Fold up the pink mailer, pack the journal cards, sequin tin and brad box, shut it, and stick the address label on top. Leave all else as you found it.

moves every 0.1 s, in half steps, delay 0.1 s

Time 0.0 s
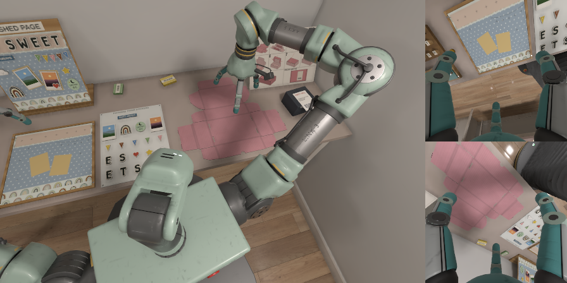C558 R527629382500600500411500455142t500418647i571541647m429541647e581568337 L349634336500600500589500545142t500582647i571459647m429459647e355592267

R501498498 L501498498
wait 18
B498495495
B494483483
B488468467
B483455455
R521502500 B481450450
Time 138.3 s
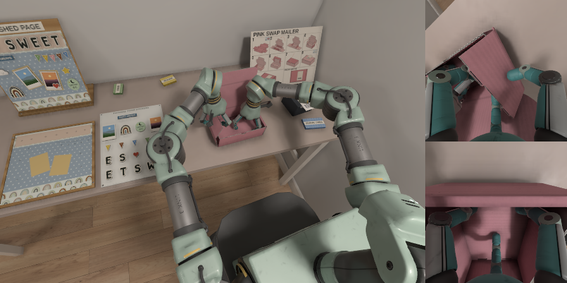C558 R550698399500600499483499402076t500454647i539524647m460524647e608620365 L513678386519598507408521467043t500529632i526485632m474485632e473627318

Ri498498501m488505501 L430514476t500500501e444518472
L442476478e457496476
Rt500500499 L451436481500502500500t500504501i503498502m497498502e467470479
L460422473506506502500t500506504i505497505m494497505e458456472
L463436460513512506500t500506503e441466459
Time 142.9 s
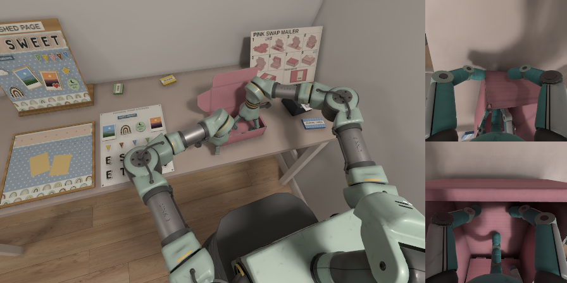C558 R548699398498600501483500402061t500462645i530517644m463522645e608621365 L514696373502596528411489545045t500530634i524486634m470484635e460634311

Rt500493501 L498500499t500497497i498501498m510505495
Lt500497498i498501499m510505495
R500498500500500500500 L500498500t500503502i505497503m503500500
Lm503500499
Ri509505502
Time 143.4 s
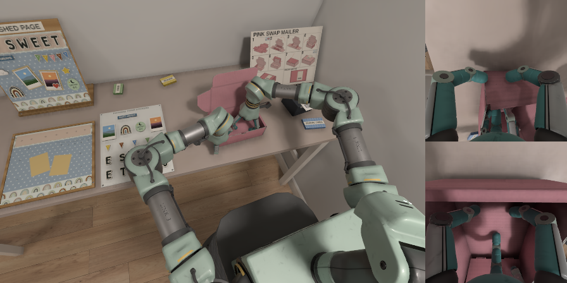C558 R549699398498600501483500402063t500459645i530518644m463522645e608621365 L515696373503596527413489548040t500527631i521487630m472484633e460634311

Lm503501499
Lm503502499
R502502494
R505512494501500498500t500499500i507503501m498500500 L498500496499504502500
R512528492500500497500i507502502m497500500 L495502496497510503500m503502499
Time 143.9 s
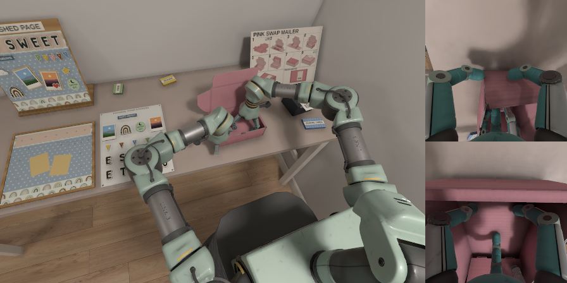C558 R548699399498600500483500402071t500455646i535522645m462523647e608620365 L515696373503596527413490548046t500530633i526485633m473484633e460634311

R512534492i507502502 L493504499495520506500m504502499
R512534492i508502502 L492506503492528506500t500497500i498501500m503501499
R510534495500500497500i509502503m499501501 L492506506492526506500t500488500i491505500m501499500
Rt500500501i510503503m499502501 L496508505492518506500t500487500i489506500
Ri510503503 L499506504t500489500i489506500
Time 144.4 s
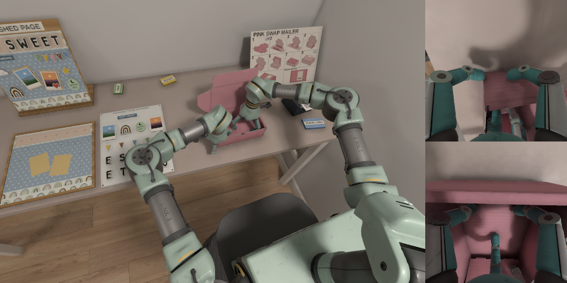C558 R549699398499600500482500402074t500454646i536522645m459521646e608621365 L514696373503597523420489559042t500526633i523486633m471484633e461633312

Ri510503503m500503501 L503506503498504506500t500492500m502500500
L503506503t500503498i498502497m507503498
Ri509503503m500503502 L503506503499502504500t500499495i493505492m515508493
Ri508502503 L503506503499500504500t500493491i486508486m523513487
L502504501498500506500t500489491i484509486m524514484
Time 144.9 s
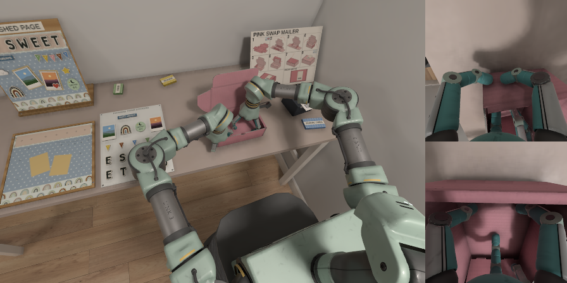C558 R549699398500600500482500402077t500455647i541524646m459522646e608620365 L514697374502598521423488563026t500517631i512493630m472485632e463632313

R508534494i506501503 L502502501t500492495i487505490m522512485
Rt500498501i505501503 L504500501499502504500t500490496i488503494m521512485
Ri503500503m500503502 Li487503494m520511486
Rt500499500i502500502 L504504501t500489496m520512487
Rt500499500i500500502m500504501 L506506502t500489494i485505489
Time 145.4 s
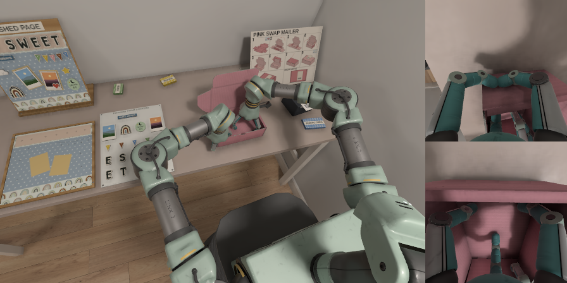C558 R549698398500600499482500402079t500454647i545524647m460522647e608620365 L514698374499598520423486563011t500511627i507499626m481489630e464631314

Ri499500502 L506508502t500488494i484506488m519513486
Ri498500502 L506510502
hold
Ri497499502 Lt500489494m518513487
Ri496499502m501505501 Li485505488m517513487
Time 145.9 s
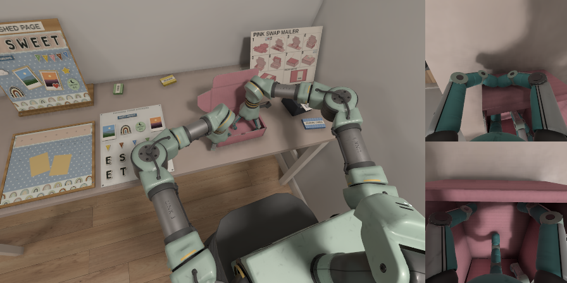C558 R549698398500600499482499402079t500454647i544524647m460522647e607620365 L514698374499598521424486563009t500510628i506499628m482489631e465631314

Rt500500499i495499501 Lt500490495i486505489m515512489
Ri494499501 Lt500491495i487504490m514510491
Lt500492495i488504491m512510492
Ri493499501 Li489503491m511509493
Ri492499501 Lt500493495i490503492m509509494
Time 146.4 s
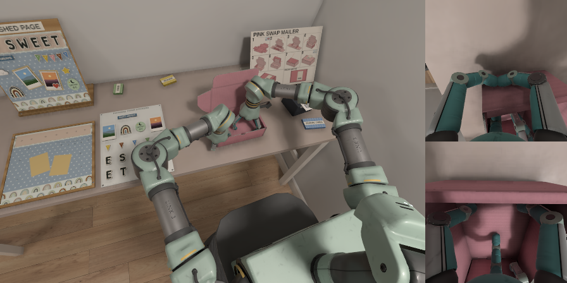C558 R549699398500600499482499402079t500454646i544524647m460523646e608621365 L514698374499598520424486563007t500510629i506500629m483490630e465632314

Lt500493496i491502493m509508495
Rt500501501i491499502
Lm508507495
Ri490498502 Lt500494496
Rm501501501 L506504502i492502494m507507496
Ri489498501m501500501
hold
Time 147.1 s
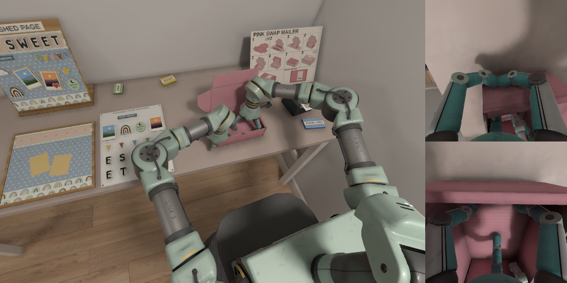C558 R549699398500600499482499402078t500454647i543524647m460525646e608620365 L514698374499598520424486563008t500510629i506500629m483492630e465632314

Ri489498501m501499501
Ri488498501
Rm501499502
Ri487498501m501498502
Rt500499500i487498500 Li493503494m506506497
Rm502498501
Ri486498500m502498501 Lt500493495i492501494
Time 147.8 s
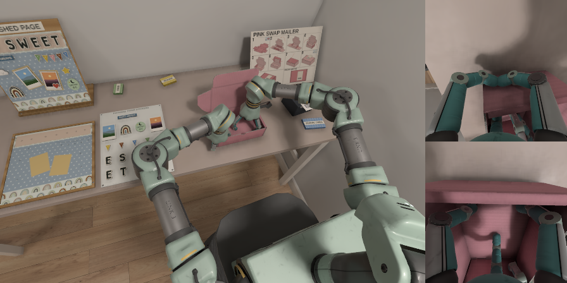C558 R549698398500600499483499402078t500454647i542523647m460525647e608620365 L514699374499598520424486563008t500510629i506500629m483492630e465632314

Rm502498501
Rm501497501 Lt500492495i491502494m508506497
Ri493499501
hold
Rt500501500i495499501 Lm506506498
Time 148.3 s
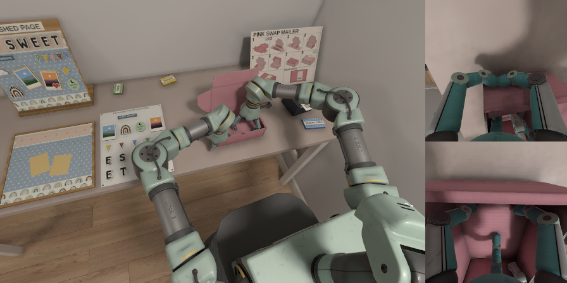C558 R549699398499600500482499402075t500453647i536522646m460524647e608621365 L514698374499598520424486563007t500510629i506500629m483493630e465632314

R506530500m501497501 Lt500494496i493502496m504504498
R506516500i496500502m501496501 L504504501t500498499i498501499m502501500
R506496500t500505497i494496495m505495498 L503504500t500501500i501500500m499500500
R504466498i497497494m504496497 L501504498i501499500m499500500
R504436498t500506495 L500502497t500501500
R499406492t500505494i499499494m505498494
R495396488t500505494i498498494m504498494 L499496492
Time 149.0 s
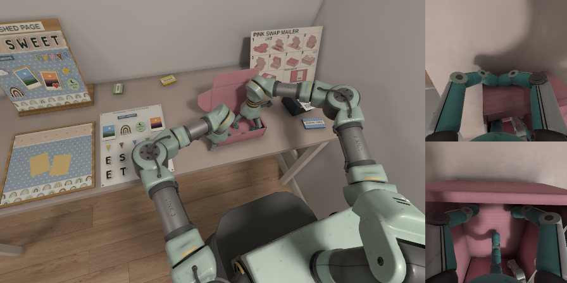C558 R550696398500600499482499402064t500459643i532519641m464520644e609618364 L514699375499598520424486563011t500511630i507499629m481492631e464632314

R489402485t500504495i497498494m504498494
R479412487500500500500i496497496m504498494 Lt500499499m502501499
R464428484498500509500t500502498i496497497m504498494 Lm503501499
R449446482494500516500t500501498i496498499m504498496
R432466478492502525500t500502497i496498499m504498498
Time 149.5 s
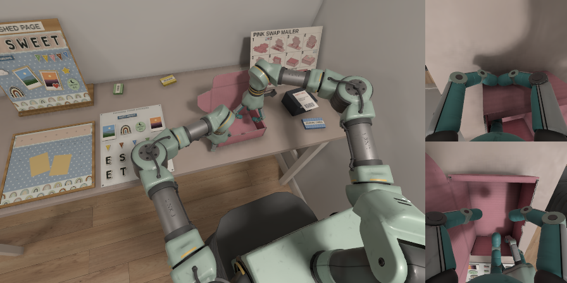C558 R547678396499600500482500402050t500466636i527515633m471517634e609607362 L514699374499598520424486563011t500512630i508499630m481492631e464632314

R422480477491502529500t500503498i496498500m504498500 Lm503501498
R413490475489502530500t500504499i496497500m504497500
R411494478489502530500t500504499i496497500m504497500 Li499500499m504501498
R409496476489502530500i496497500m504497500 Lt500498499
R409500476489502530500t500502500i496498500m504498500 Lm504502498
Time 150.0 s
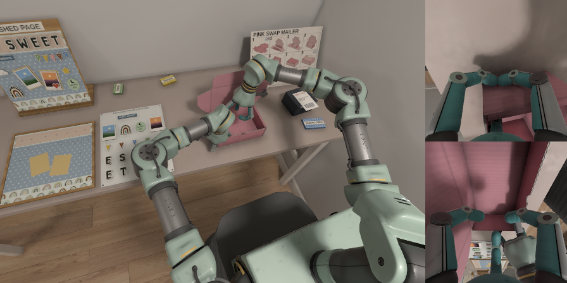C558 R532673392481598494482490402038t500470633i521512633m477513633e605610363 L514699374499598520424486563011t500512630i508499630m481491631e464632314

R416510477491502529500t500506500i496498500m505498500
R422524480491502529500i496498500m505498500
R432540483493502526500t500505500i496498500m504497500
R445550487493500523500t500504500i496498500m504497500
R463542491494500516500t500504500i496498500m504497500 Li498500500
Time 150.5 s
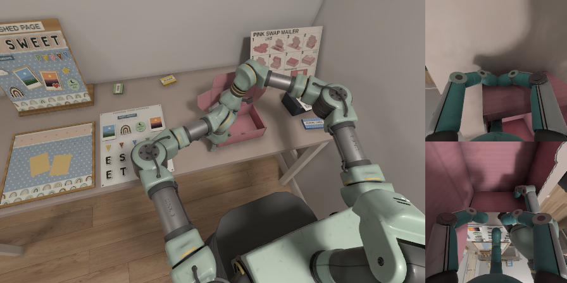C558 R514676388462592488484480403024t500477633i515509633m484510633e600619364 L514699374499598520424486563010t500511630i508499629m482491631e464632314

R478526494496500510500t500504500i496498500m505498500 Lm504503498
R490510496t500505500i496497500m505498500 Lm505503498
Rt500505500i496497500m505497500
Rt500505500i495497500m505497500
Rt500505500i495498500m505497500
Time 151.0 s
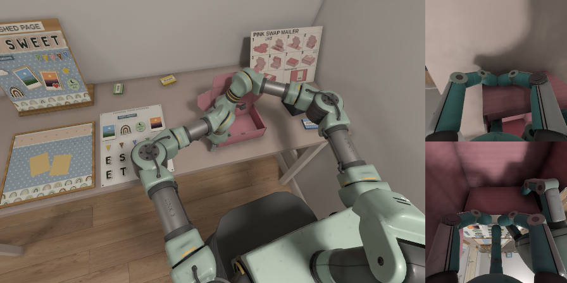C558 R509682388456588485485477404010t500484633i510505633m490506633e599626364 L514699374499598520424486563010t500511630i507499630m482492631e464632314

Rt500505500i495498500m505497500 Lt500498498
Rt500505500
Rt500505500 Li498500499m504503497
Rt500505499
Rt500502499i496498497m504498497 L501496496
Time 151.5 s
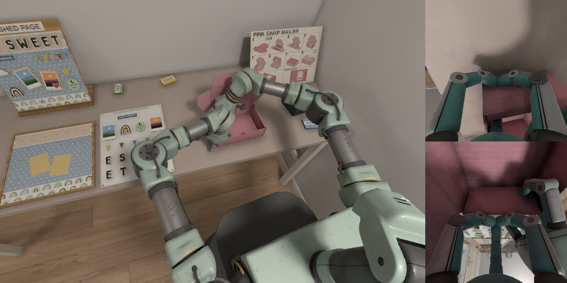C558 R509682387456588485486477404000t500491633i506503635m493503635e599626364 L514699374499598520424486563010t500511630i507499630m482492631e464632314

R503496497t500502498i494497496m506497496
hold
Rt500503498m506497496
hold
hold
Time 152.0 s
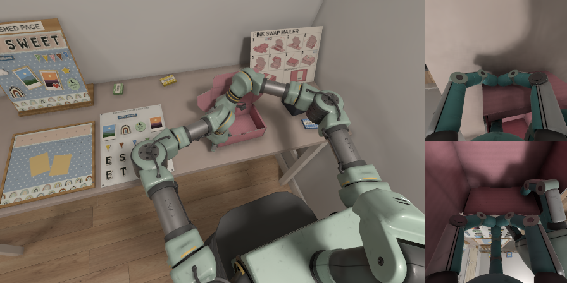C558 R509682387456588485485477404000t500492633i506503634m494503635e599626365 L514699374499598520424486563010t500511630i507499629m482492631e464632314

R500508494 L500502497m505502497
R501516493 L500506497
R501524493
R503524497
R503526497m506497496 L500502497m504502497
R501530498i496497497m505497496
